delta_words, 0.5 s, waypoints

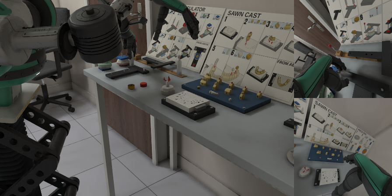R 78 187 921, 0 100 0, 100 0 8, 96, tips 15 -12 123, 21 106 124, 4 106 125, -13 107 122, -28 104 102. L -92 361 1370, 0 100 -2, -17 -2 -98, 27, tips 15 -26 125, 24 -68 125, 6 -68 126, -10 -40 66, -21 -39 59. Base. Camera 428, -2 39 92, 100 5 0

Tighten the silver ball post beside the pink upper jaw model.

R right 1 down 1 near 1 tipaway 0t500500500 L up 1 away 1 tipaway 1 ccw 57 tipleft 1 open 1t500500500m500500500r500500499l500500500 B500500500
